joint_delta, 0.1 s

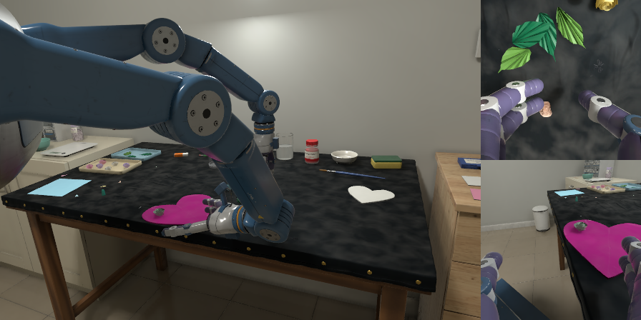R joints 81 -21 49 68 -85 -59, 420 159 54, -58 79 -21, 80 59 0, 126, tips 0 -75 146, 12 74 147, -12 74 147. L joints 100 6 46 -1 -53 -144, 683 286 60, 0 0 -100, 74 67 0, 38, tips 0 28 145, 12 -27 146, -12 -27 146. Torso joints 732. Camera 288 -565 425, 33 89 -30, 93 -36 -5

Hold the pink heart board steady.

R499499502501502498500t500500500i500500500m500500500 L507495516503517510494t500493499i500505499m500505499
